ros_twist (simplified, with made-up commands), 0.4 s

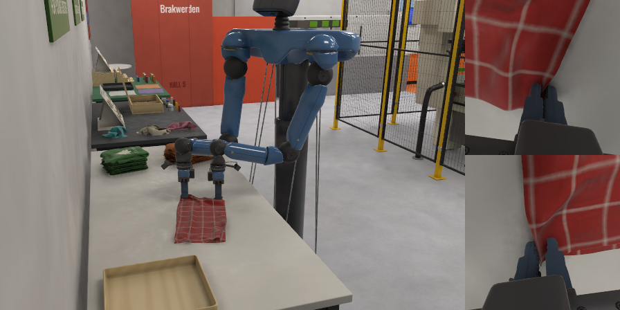R 466 -230 23, 6 5 -100, 79 61 8, 13. L 385 -103 14, 6 4 -100, -79 -61 -8, 6. Base. Camera 1836 961 800, -79 -53 -31, -56 83 0

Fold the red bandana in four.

right_twist: {linear: {x: -0.037, y: -0.029, z: 0.005}, angular: {x: 0.00, y: 0.00, z: 0.00}}
right_gripper: {position: 0.022}
left_twist: {linear: {x: 0.000, y: 0.000, z: 0.000}, angular: {x: 0.00, y: 0.00, z: 0.00}}
left_gripper: {position: 0.008}
cmd_vel: {linear: {x: 0.000, y: 0.000}, angular: {z: 0.000}}
